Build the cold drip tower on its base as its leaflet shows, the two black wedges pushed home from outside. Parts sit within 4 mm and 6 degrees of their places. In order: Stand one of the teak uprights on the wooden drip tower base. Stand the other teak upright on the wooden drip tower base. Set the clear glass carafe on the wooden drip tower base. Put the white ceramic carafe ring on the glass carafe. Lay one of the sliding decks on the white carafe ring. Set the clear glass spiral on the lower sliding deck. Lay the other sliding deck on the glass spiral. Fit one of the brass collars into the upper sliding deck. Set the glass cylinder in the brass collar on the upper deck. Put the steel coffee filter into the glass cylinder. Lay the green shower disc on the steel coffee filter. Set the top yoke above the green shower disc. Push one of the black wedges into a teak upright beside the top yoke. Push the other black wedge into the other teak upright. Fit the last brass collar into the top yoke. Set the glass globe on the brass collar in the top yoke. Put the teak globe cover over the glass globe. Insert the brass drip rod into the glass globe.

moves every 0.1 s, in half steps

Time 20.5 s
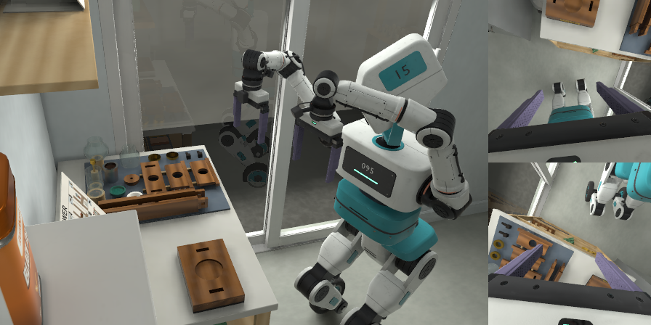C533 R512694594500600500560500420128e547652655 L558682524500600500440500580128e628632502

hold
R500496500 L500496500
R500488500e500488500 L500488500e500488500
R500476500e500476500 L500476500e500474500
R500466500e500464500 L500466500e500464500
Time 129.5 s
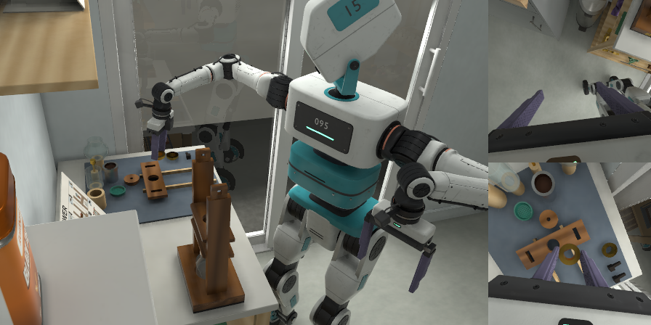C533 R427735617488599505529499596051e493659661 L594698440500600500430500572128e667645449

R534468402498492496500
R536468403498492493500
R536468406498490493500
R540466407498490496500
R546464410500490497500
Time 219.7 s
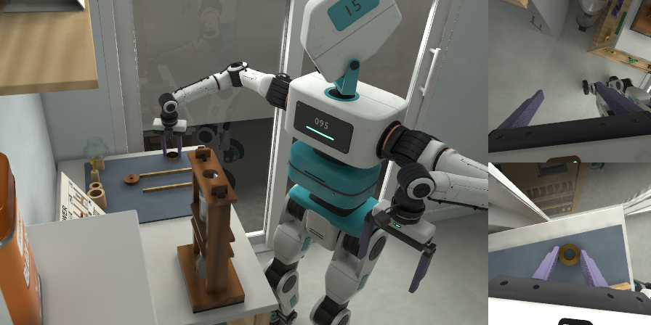C533 R436757653501598517600500496051e503668666 L594698440500600500430500572128e667645449

R500496500500500500490
R500478500500500500490
R500456497500498500500
R502438483500494500500
R505428464500488500500e507500504
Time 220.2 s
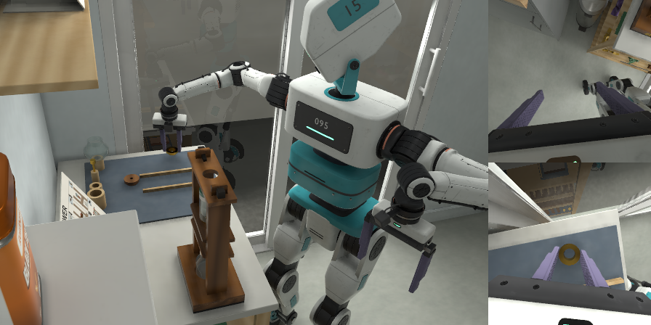C533 R436748651500599517600500498051e504667667 L594698440500600500430500572128e667645449

R511432437500480500500
R514444416500472500500
R516452407500468500500
R514454406500468500500e474494487
R514454406499468499500e466490483
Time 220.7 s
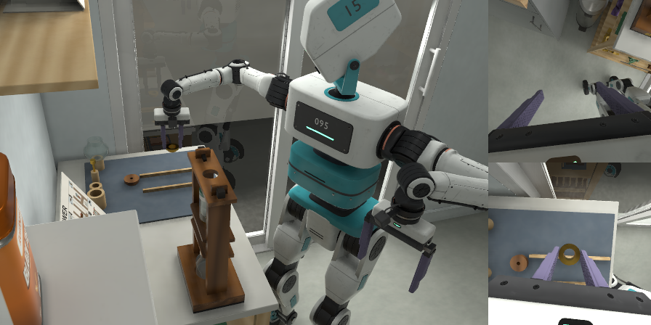C533 R439734632495598517598501520051e501666665 L594698440500600500430500572128e667645449

R516452404499468499500e461488478
R517452406500468500500
R514452406499468501500
R516452407497468500500
R517448408497468500500
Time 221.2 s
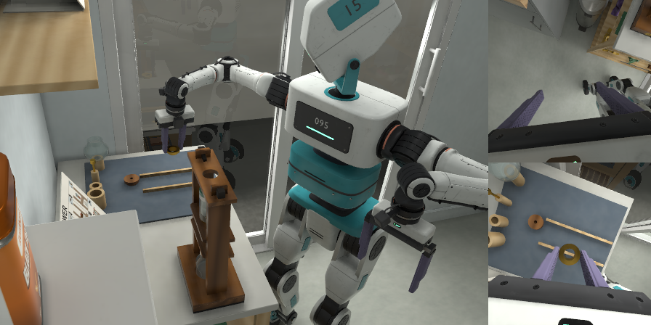C533 R444720603489598514585502552051e489660658 L594698440500600500430500572128e667645449

R519444410497468500500
R519444410497468500500
R518442411499468501500
R521438414499468501500
R522436415497468500500
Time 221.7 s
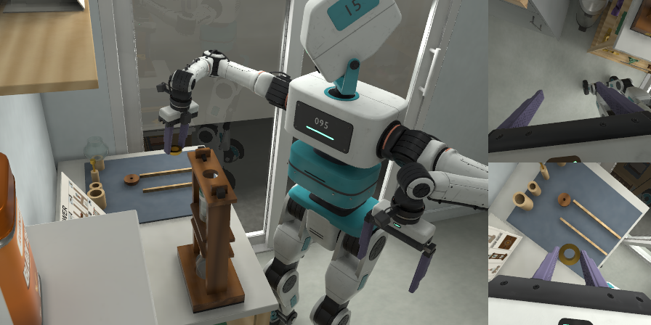C533 R448706581485598509568503573051e476650645 L594698440500600500430500572128e667645449

R521434417496468502500
R521434419496468502500
R522432421496468502500e480448444
R524428422496468502500
R524424425495468503500
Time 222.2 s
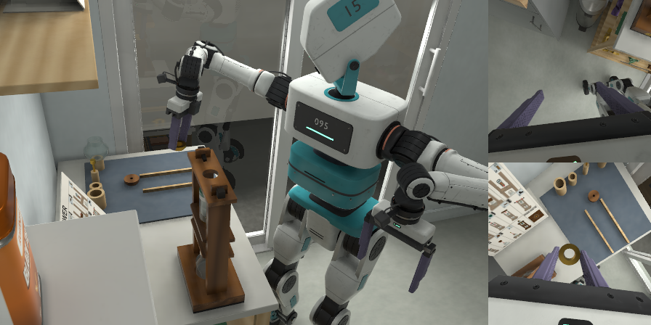C533 R455685556482598501539507592051e469636629 L594698440500600500430500572128e667646449

R526424426495468503500
R527426428496468502500
R526424429496468502500
R526424429495468503500e507450444
R531428426495468503500
